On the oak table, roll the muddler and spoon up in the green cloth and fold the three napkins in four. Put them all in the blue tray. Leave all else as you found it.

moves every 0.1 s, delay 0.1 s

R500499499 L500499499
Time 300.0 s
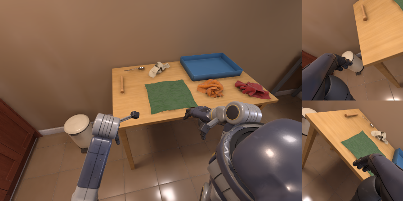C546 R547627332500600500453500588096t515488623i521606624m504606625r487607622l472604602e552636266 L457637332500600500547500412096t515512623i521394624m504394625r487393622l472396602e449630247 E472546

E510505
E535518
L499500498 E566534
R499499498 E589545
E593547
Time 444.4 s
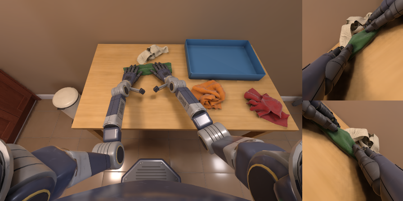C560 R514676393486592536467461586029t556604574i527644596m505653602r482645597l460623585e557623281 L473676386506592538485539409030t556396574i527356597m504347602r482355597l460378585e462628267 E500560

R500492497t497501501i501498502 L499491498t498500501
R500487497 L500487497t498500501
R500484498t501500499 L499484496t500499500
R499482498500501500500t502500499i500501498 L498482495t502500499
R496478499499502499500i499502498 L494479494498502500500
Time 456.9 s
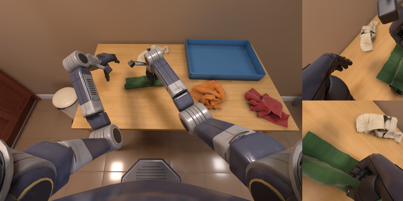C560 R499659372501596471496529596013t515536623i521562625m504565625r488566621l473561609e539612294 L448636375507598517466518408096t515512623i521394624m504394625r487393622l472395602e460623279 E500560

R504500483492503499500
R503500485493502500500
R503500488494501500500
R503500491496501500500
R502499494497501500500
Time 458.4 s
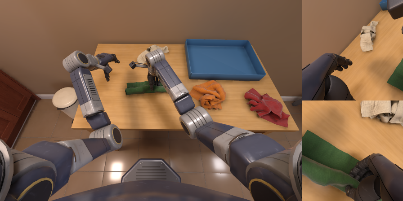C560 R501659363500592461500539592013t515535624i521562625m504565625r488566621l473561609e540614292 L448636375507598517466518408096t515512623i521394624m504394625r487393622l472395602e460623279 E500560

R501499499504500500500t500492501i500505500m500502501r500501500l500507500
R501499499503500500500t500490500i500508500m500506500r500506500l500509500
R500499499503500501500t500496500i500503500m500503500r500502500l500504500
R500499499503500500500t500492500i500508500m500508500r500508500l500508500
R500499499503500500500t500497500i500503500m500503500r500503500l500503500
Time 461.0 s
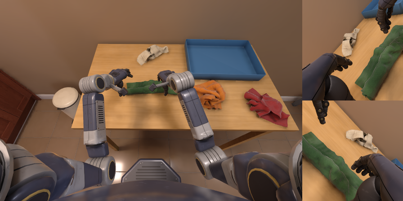C560 R517645354497599511471489595078t515500624i521594625m504594625r487594621l473594608e553630262 L467643355508598519461520410096t515512623i521394624m504394625r487393622l472395602e456631255 E500560

R522498486506491503500t500496500i500504500m500504500r500504500l499505498 L514504488501501500500
R516498490505494501500t500496500i500504500m500504500r500504500l500504498 L510503492
R510498493503496501500l500502499 L506501494
hold
R501500499
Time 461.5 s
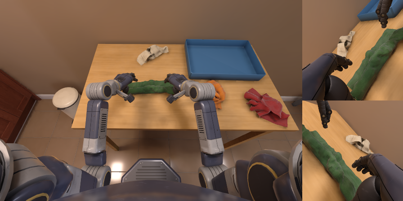C560 R526644349491598519460479589090t514494624i521600625m504599625r487599621l473598606e554632248 L473644350508598520460521411096t515512623i521394624m504394625r487393622l472395602e452632248 E500560

L500500499
hold
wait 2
R499500499
hold
hold
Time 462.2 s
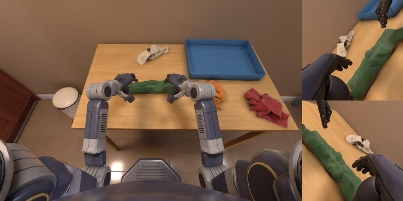C560 R526645349491598519460479589090t515494624i521600625m504599625r487600621l473597606e554632248 L473644350508598519460521411096t515512623i521394624m504394625r487393622l472395602e452632248 E500560

hold
Lt505497501i500498499m500499500
Lt533477502i501491496m500492499r500497499
Lt556447489i503474485m500480496r499488496l497496498
Lt553420469i505465476m500462484r497475488l493491493
Lt517411453i505471477m500464480r496472484l490484485
Lt488433461m500479486r497480486l491485485
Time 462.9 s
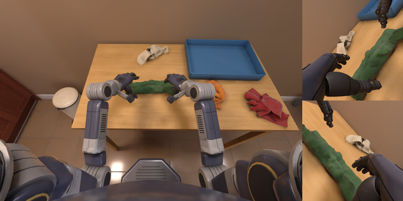C560 R526645349491598519460479589090t515494624i521600625m504599625r487600621l473597606e554632248 L473644350508598519460521411078t571465615i524372612m504372621r486381617l470393600e452632248 E500560

Lt479463477m500490491r498490491
Lt487486491i500498497m501495495r499492492
Lt492495497r499494493l498497496
Rt505503501i500502499m500501500 Li500499499
Rt533523500i501511496m500509500r500504500 Lt497499501i500499499
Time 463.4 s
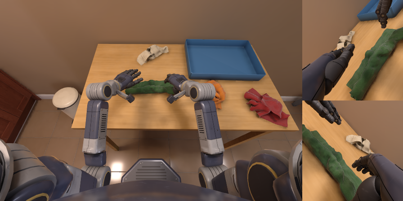C560 R526645349491598519460479589090t515494624i521600625m504599625r487600621l473597606e554632248 L473644350508598519460521411030t558397574i526359600m505347603r483357599l461380589e452632248 E500560

Rt556551487i503531484m500525496r499512497l498504498 Lt499499500
Rt553575468i505538476m500539488r497529489l492515490 Li500499498
Rt518584453m500542479r496536481l489522484
Rt486565460m500525485r496531480l490521482 Lt501500500
Rt479535479i501505494m501511491r498515489 Li500500499
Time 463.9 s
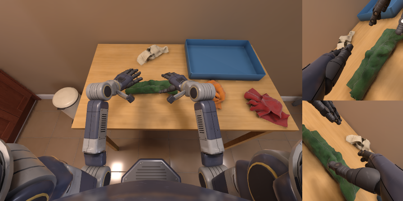C560 R526645349491598519460479589055t580567596i526637604m504639615r485627612l467609599e554632248 L473644350508598519460521411028t556396574i526359600m505347602r482356597l461380589e452632248 E500560

Rt488511494i501504496m501506494r499507493l497505495 Lt499500500
Rt493504499l499503496 Li500499499
R500503498501499500500t496502499 L501503498501500499500t499500500i501496495
R499509496502498501500l499502497 L502508495502500499500
R498514495503497501500 L504514492503500499500t501500500
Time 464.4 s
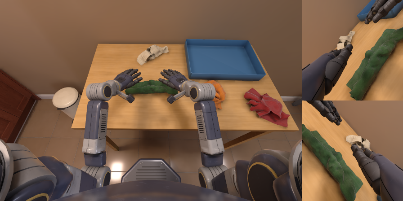C560 R526645349491598520460479589030t557603575i527644597m505654602r483645598l461621587e554632247 L473645350509598520460522411028t555396574i526360601m505347602r482356597l461380589e452632247 E500560

R498518494505496502500 L505519489504500498500
R497522493505495502500 L504522488505500498500i500497496
R497524493505495503500 L505523488506500498500
R498524494505495503500 L505524489505500497500
R498523494504496502500 L504524490504500497500t501500500
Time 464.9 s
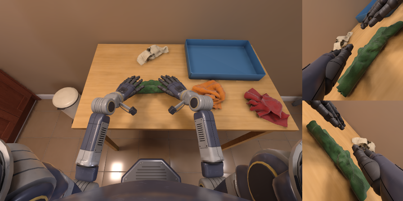C560 R524656347486595526454470584030t556604574i527644597m505654602r483645597l460623585e552632238 L476656345512595528461530413028t556396574i526359601m505347602r482356597l461380588e443631235 E500560

R498521496503497502500 L503521493504500499500
R499518497502498502500 L503517495503500499500
R500515498502499501500 L502515497
R500513499 L500514498501500500500t498499500
R500512500 L500512499
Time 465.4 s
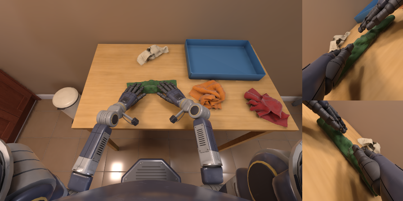C560 R523667345481593531451464579030t556604574i527644597m505654602r483645597l460623585e551631233 L478667342515593533462536415029t558397574i526359601m505347602r482356597l460380588e437630229 E500560

R500511500501500500500 L500511500501500499500
R500510500 L500510501t500501500
R499509500 L500508500t501501500
R500507500500500501500 L500507500t500501500l500497497
R500504500 L500507499t500499500i501499498l500497496
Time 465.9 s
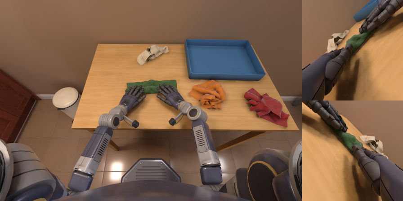C560 R523673346481593532451463579030t556604574i527644597m505654602r483645597l460623585e551631234 L478672343516592535463538416029t556396574i526358599m505347602r482356597l460378587e437630229 E500560

R500503500500500500500i500499500m500499501 L500507499i501499498
L500505499i501499498l499499498
R500502499i499499500m499498502 Li501500498l499502500
Ri499499499 Li501500497m499500500l500502501
Ri499499499m500497502 Li501500497l500502502
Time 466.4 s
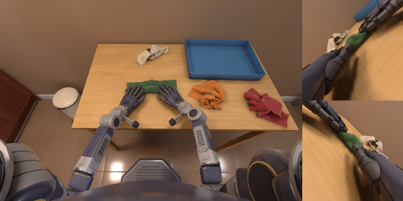C560 R523674346480592533451461578030t556604574i527644597m504655601r483645597l460623585e551631234 L478674343516592536463539416030t556396574i526356596m505346602r482356597l460376583e437630230 E500560

Ri500499499 Li501499496
R500502500i500499498m500497503 L500501500i501500498m500501501
R500502501i500500497 L500500501i500502501l500503503
R500502502i500501495m500497504 L499500502i499502504l500503504
R500502503i500501497 L499500503
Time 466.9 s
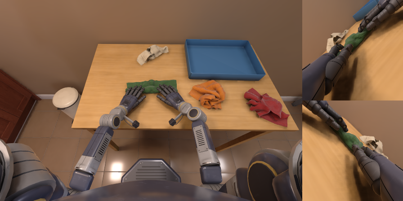C560 R523674347480592533451461578030t556604574i527644595m504654601r483645597l460623585e552631234 L478674343516592535462538416030t555396574i528355592m504347602r482355597l460376583e437630230 E500560

R499501506i500503496m501498503 L500501505i499501504l500503504
R499501508i500500501m501497504 L500501507i499503505l500502503
R500501509i499499503 L499502509i500502504
R500501510i499497505m500497504 L499502510l501501501
R499501511i499497506 L499501510i500503504
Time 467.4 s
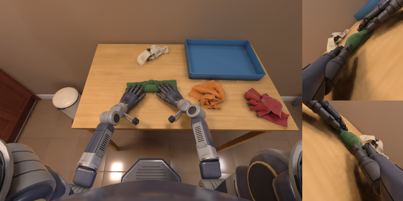C560 R523675351480592533451462578031t556604574i527647591m505653602r483645597l460623585e552632238 L478674347516592535463538416030t555396574i527355595m504347602r482355597l460378587e440631233 E500560

R499501511i499497504 L499501510i500502502l501500500
R499502509i500496506 L500502509l500498498
R500501507i500495506m500499500 L499502508
R500501505 L499502505
R500501503i500495506m500501498 L499501503
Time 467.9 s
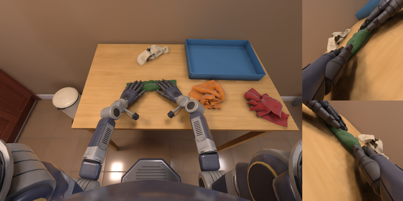C560 R523675356480592533451462579029t556604574i527646594m505651605r483645597l460623585e553632244 L477674353516592535463538416029t555396574i526356597m504347602r482355597l460378586e445632238 E500560

Rm500502498 Li501501500
Rm500502498 Li501500499
Ri499496505 Li501500499
R500502499i499496505 L500502499i501500498
L500502500i501500498
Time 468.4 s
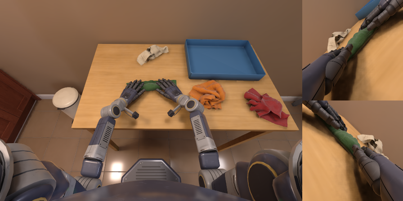C560 R523675357480592533451461578030t556604574i527644596m505653602r483645597l460623585e553632245 L477674354516592535463538416029t555396574i527357598m504347602r482355597l460377585e445632239 E500560

R500502502i499495505 L500502502i501499496
R500503504 L499502504i501498495
R499503507 L499500507i501496492
R499502509 L500499509i500499499
R499502509i501497503 L499499510
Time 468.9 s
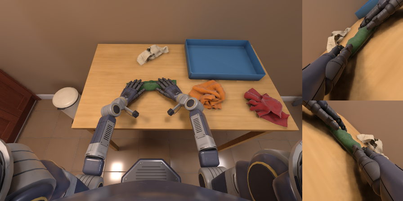C560 R522675360480592533452461578029t556604574i526642598m505653602r483645597l460623585e553632247 L477675356516593534462538415030t555396574i528356594m504347602r482355597l460377585e447632241 E500560

R499501509i501498503 L499499510501500500500i499502505
R499501509i501499502 L499499509
R500501508 L500499508
R500501505i500499501 L500500505i500501500
R500500503i500499500 L499499503i500499498
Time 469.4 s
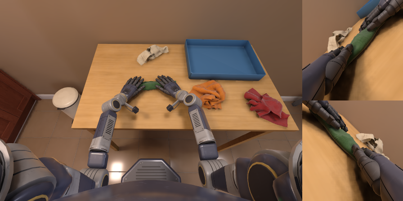C560 R522676365480592532451462579029t556604574i527642599m505653602r483645597l460623585e554632253 L477675361516592535462538415029t555396574i527356597m504347602r482355597l460377585e451632246 E500560

Rt499501500i500500499
R500500500i500501499 L500500500t500500501i500499498
Ri500502499
Ri500502499 Li500498497
R500498499 L500499499t500500501i500498497
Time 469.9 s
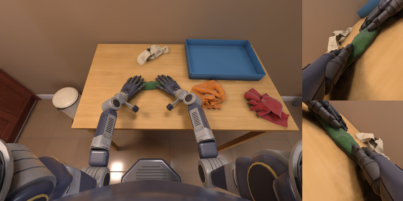C560 R522676366480593532451462579029t556604574i527643598m505653602r483645597l460623585e554632254 L477675363516592535462538416028t556396574i527359600m504347602r482355597l460377585e452632247 E500560

R500496499t500499500i500501499 L500496499t499500501
R500493499i500501498 L500493498t501501501
R500489498t501500500 L500490498t499500500
R500488497t501500500 L500489497t501500499
R500491496i500501498 L500492496t499499499
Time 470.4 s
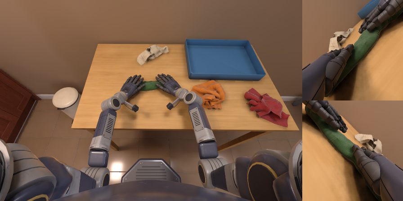C560 R522673365480593532451462579029t556604574i527643597m505653602r483645597l460623585e554632253 L476672362515592535462538416029t556397575i526359600m504347602r482355597l460377585e451632246 E500560

R500493494i500501498 L500494494
R501495489i500501498 L501495490
R501496484 L502497485
R501497481 L502498481
R501498481 L501498481t501500500
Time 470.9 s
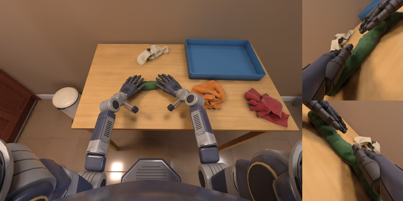C560 R522669361480593532451462579028t556604574i527641600m505653602r483645597l460623585e554632248 L477669358515592535462538415028t556396574i526359600m504347602r482355597l460377585e448632242 E500560

R501498486 L501498485
R501500491 L501500491
R500504495 L500504496t497499500
R500508497 L500507498
R500511498 L500509498
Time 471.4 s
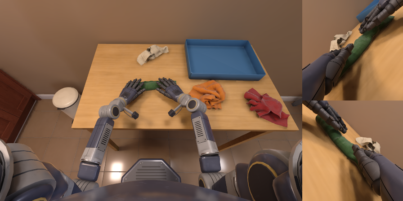C560 R523670355480593532451462579028t556604574i527641600m505653602r483645597l460623585e553632242 L477669352515592535463538416028t557396574i526359600m504347602r482355597l460377585e443632236 E500560

R500511499 L500510498t501501500
R500509499 L500508498
R500508499i500502497 L500506498
Ri500501498 Li501498497
Ri500501497
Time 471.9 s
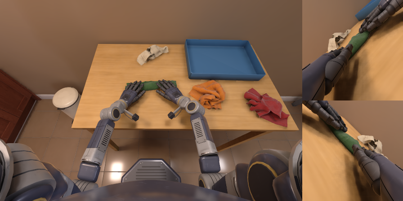C560 R523674355480592533452461578030t556604574i527644596m505653601r483645597l460623585e553632242 L477673351516592536463539416030t556396574i526357597m504347602r482355597l460377585e443632236 E500560

Li502498497
L500502499i502499497
Ri501500498 Li502499496
Ri501500498m500499502 L500501500
R499502500i501501496 L500500501i501499496
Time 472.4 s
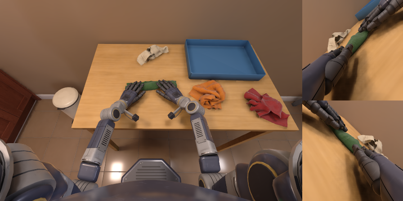C560 R523674355480592533452461578031t556604574i527646594m505654601r483645597l460623585e553632242 L477674351516592535463539416031t556397574i527354594m504347602r482355597l460377585e443632236 E500560

R499502501i501502495 L500499502i501501500
R499502502m500497503 L500499503i500500501
R499502504i500499501m500496504 L499499505
R499502506i499498504m500496505 L499499507i499500502
R499501508 L500500509i499502504
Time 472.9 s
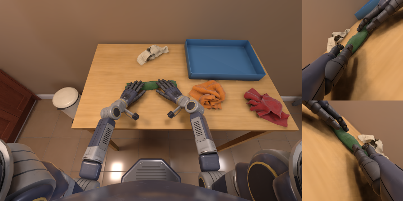C560 R522675356480592533451462579032t556604574i528647590m504655600r483645597l460623585e553632244 L477674353515592535462538416031t556397574i528354593m504347602r482355597l460377585e445632238 E500560

R499502510i499497505 L500500510
R500503511i499496506m500496504 L499500511
R500502511i499495507 L499501511
R499502510 L499500510
R499503508i500495506 L499500508
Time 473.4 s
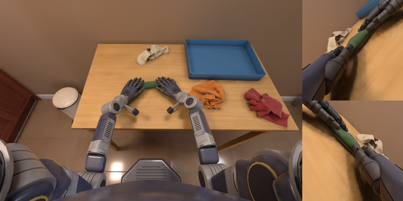C560 R522675362480592533451461578029t556604574i527645595m504652604r483645597l460623585e554632250 L477674359516592535462538416030t556397574i527356596m504347602r482355597l460377585e449632243 E500560

R500503506m499500500 L500500506
R500503504i500495506m499501499 L500500504e508500506
R500503502i499495506m500502498 L500500502
L501500500
Ri499494506m501502498
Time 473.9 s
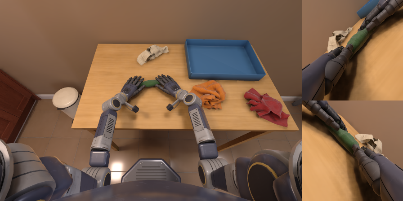C560 R522675366480592533452461578029t556604574i527645596m504652604r483645597l460623585e554632253 L477675362516592535462538416030t556397574i527356597m504347602r482355597l460377585e453632246 E500560

hold
hold
R500503501 L500500502
R500503504 L500500505
R500503506 L499500507
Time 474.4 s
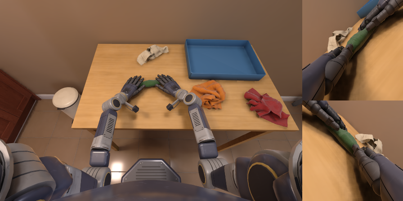C560 R522675366480592533451461578029t556604574i527642598m505654602r483645597l460623585e554632254 L477675363515592535462538416030t556397574i527356597m504347602r482355597l460377585e453632247 E500560

R499503508i500497503 L499501509t499499500
R499503509 L500501510
R499502509 L499501510
R499502509i500499501 L499501509
R499502509 L499500508
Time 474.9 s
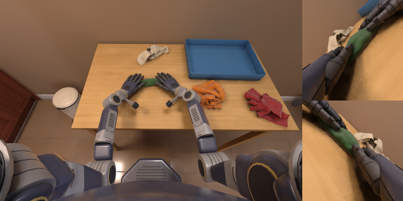C560 R521676371480592533451462578028t556604574i527641599m505654602r483645597l460623585e554631259 L476675368516592535462538416029t555396574i527356597m504347602r482355597l460377585e457631252 E500560

R500502506i500500501 L499500505
R500501503t499500501i500500501 L500500503t500501501
R500501501i500500501 L500500501
Ri500499501 L500500500
Rt498500501i500499501
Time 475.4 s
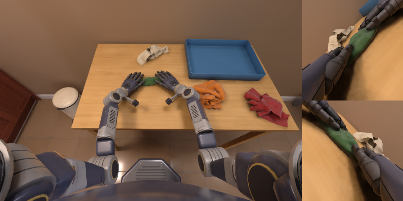C560 R521676374480592533451462579030t557604574i527643597m505654602r483645597l460623585e555630262 L476675371516592535462538416030t555396574i527356597m504347602r482355597l460377585e458631255 E500560

Rt499500501 Lt501500500
Rt498500501
hold
hold
R500498498 L500497499t499500500
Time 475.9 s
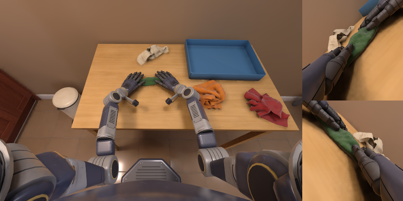C560 R521676374480592532451462579030t556604575i527643597m505654602r483645597l460623585e555630262 L476676371516592535462538416030t556396574i527356597m504347602r482355597l460377585e458631255 E500560

R500494498t498501500 L500493498
R500490498 L500489497
R500487497t500500499i500500499 L500487497
R500485497t501500500i500501499 L499485496
R499484498499501499500 L497482495499500500500
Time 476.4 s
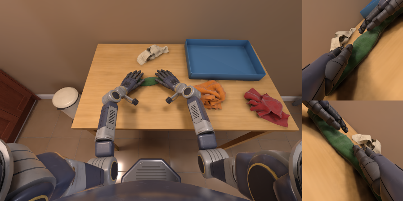C560 R521671373480593532451462579028t554604574i527642598m505654602r483645597l460623585e555631261 L476671370515592535462538416030t555396574i527356597m504347602r482355597l460377585e458631254 E500560

R495482499498503499500 L492479493498500501500
R491479500497506498500 L487475491497500502500
R488477500495508497500 L481471489496501502500
R487475500494510497500 L477468488495501502500
R485474500494511497500 L475466487494500502500
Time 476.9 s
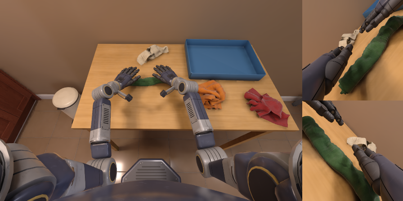C560 R517661373487595528458469586030t556604575i527643597m505654602r483645597l460623585e553630262 L469657365513595530461533414030t555396574i527356597m504347602r482356597l460377585e457631253 E500560

R484474500493512497500 L474465486493500503500
R485476500492512498500 L473467486493501503500
R485478500493512498500 L474469486493501503500
R487480500494511498500 L477473488494501503500
R489483500495509499500 L480476490495501502500e507492523
